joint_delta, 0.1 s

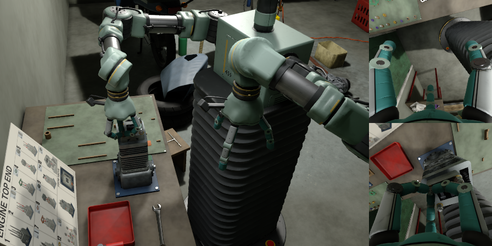R joints 100 16 -96 90 -114 105 21, 509 -32 229, -1 0 -100, -95 -32 1, 8, tips 0 -12 132, 10 6 132, -10 7 132. L joints 125 63 -90 123 -109 135 -75, 339 302 386, 0 0 -100, 0 -100 0, 142, tips 0 82 147, 71 -41 147, -71 -41 147. Torso joints 381. Base. Camera 790 778 971, -41 -66 -63, -86 51 3

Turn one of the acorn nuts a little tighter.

R501501501499500501503493t500509493i487492489m512492488 B500500500
